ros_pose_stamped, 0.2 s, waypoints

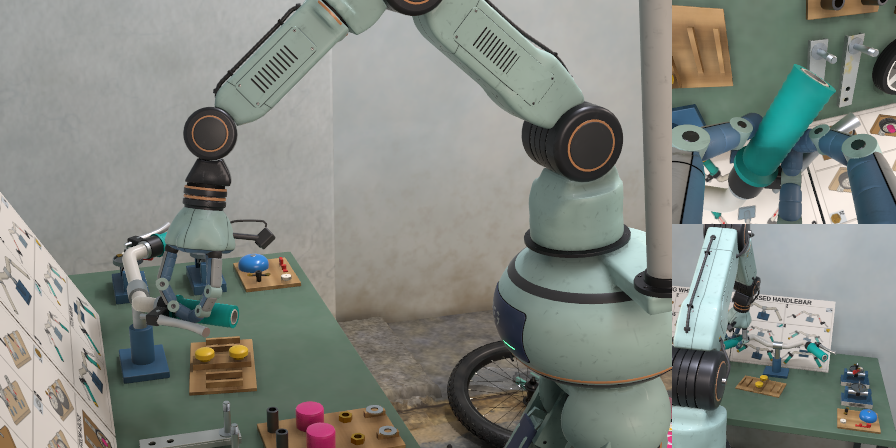R 572 148 150, 16 25 -96, 47 84 29, 18, tips 0 -28 147, 7 10 141, -5 11 140. Base. Camera 576 1471 733, -15 -93 -33, -99 16 -1
pose: {position: {x: 0.5721, y: 0.1477, z: 0.1499}, orientation: {x: 0.250, y: 0.957, z: 0.140, w: 0.046}}
gripper: {position: 0.0184}
thumb: {thumb_x: 0.0000, thumb_y: -0.0276, thumb_z: 0.1466}
index: {index_x: 0.0066, index_y: 0.0105, index_z: 0.1408}
middle: {middle_x: -0.0046, middle_y: 0.0107, middle_z: 0.1399}
base: {forward: 0.0000, left: 0.0000, turn_left: 0.000}

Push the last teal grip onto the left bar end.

pose: {position: {x: 0.5655, y: 0.1502, z: 0.1541}, orientation: {x: 0.244, y: 0.959, z: 0.137, w: 0.052}}
gripper: {position: 0.0035}
thumb: {thumb_x: 0.0000, thumb_y: 0.0050, thumb_z: 0.1296}
index: {index_x: -0.0121, index_y: -0.0066, index_z: 0.1242}
middle: {middle_x: 0.0099, middle_y: -0.0061, middle_z: 0.1263}
base: {forward: 0.0006, left: -0.0003, turn_left: -0.002}
